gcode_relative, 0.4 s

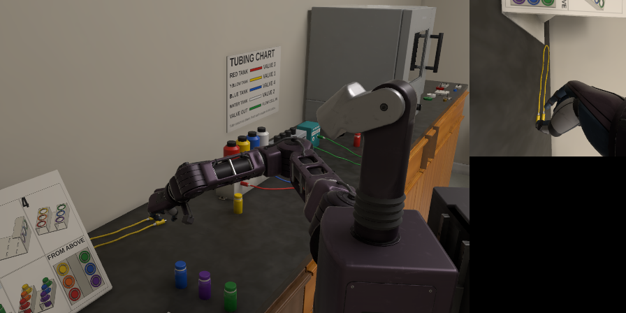R 464 -454 94, -5 -60 -80, 100 -2 -4, 13, tips 13 21 105, 13 57 105, 5 37 63, -8 34 55, -18 33 50. Base. Camera 207 568 653, 7 -93 -35, -100 -8 1

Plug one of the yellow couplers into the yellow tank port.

G91 G1 X27.6 Y-51.1 Z-18.2 A0.0 B-1.1 C-16.2 S13.6
